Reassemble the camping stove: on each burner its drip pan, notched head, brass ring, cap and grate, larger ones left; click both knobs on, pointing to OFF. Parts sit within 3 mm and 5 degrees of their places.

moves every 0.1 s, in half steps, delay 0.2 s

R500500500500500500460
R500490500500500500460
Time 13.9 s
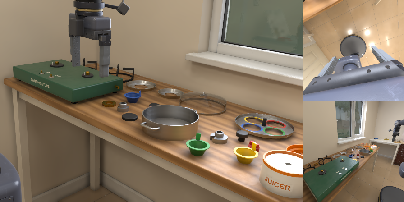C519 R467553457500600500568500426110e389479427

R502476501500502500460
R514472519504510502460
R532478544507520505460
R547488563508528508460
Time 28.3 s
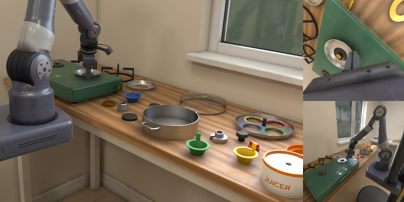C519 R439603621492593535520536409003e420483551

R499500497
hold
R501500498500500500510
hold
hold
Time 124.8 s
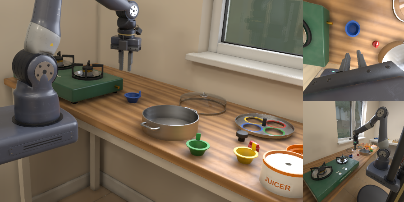C519 R485585586500600501597500476023e437481533

B504459500
B503467501
B502477501
B501488500
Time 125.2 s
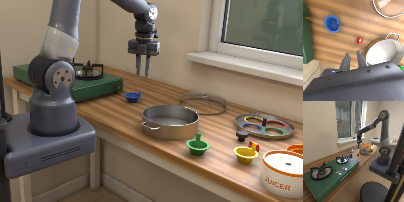C519 R501585572500600501597500476023e451481520

hold
hold
hold
hold
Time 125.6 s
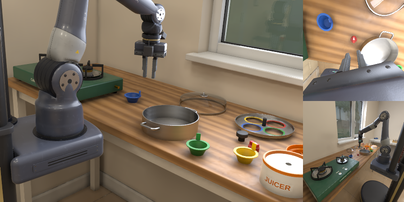C519 R504585569500600501597500477023e453481518

hold
R502500501500504500500
R504504502500512500500
R506514502500520500500
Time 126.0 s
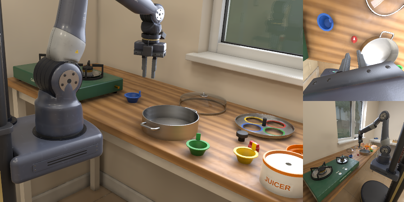C519 R504585569500600501597500475023e453481518

R508526506500528500500
R510550507500530500500
R510572507500528500500
R507578503500520500500
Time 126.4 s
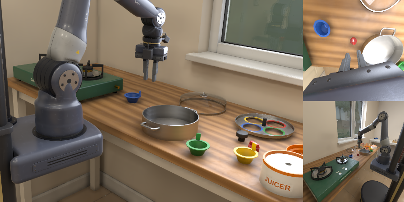C519 R506590571500600501592500460023e455482521

R504574502500512500500
R500554500500506500500
R498532499
R501512498
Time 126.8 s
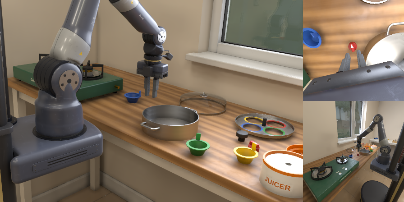C519 R507606571500600500585500448023e464487529

R501504498
hold
hold
R499504502
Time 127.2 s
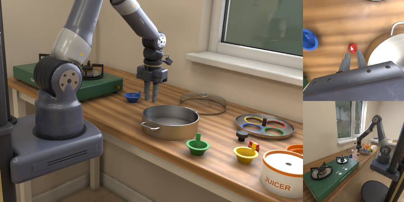C519 R507610571500600500585500448023e466488531

R498512504
R498522504500502500500
R499528502
R500530500
R500526500
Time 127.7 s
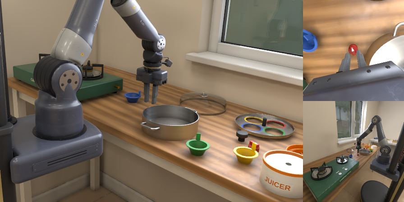C519 R507613572500600500585500447023e468490534

R498520499
R498512499
hold
R501500498
